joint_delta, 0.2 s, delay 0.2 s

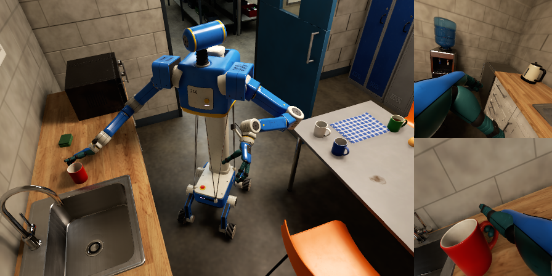R joints 9 49 -6 81 1 -28 126, 668 -532 958, 85 27 -44, 30 -95 0, 0, tips 65 96 80, 22 67 97, 5 69 102. L joints 3 64 3 129 34 -61 107, 566 320 1134, 60 -54 -59, -67 -74 0, 96, tips 15 12 123, 21 -106 124, 4 -106 125. Torso joints 692. Base. Camera 1341 575 2034, -69 -31 -65, -36 93 -7

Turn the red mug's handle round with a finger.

R492544468485565580482500t500500500i500500500m500499500 Lt500500500i500500500m500500500 B500500500
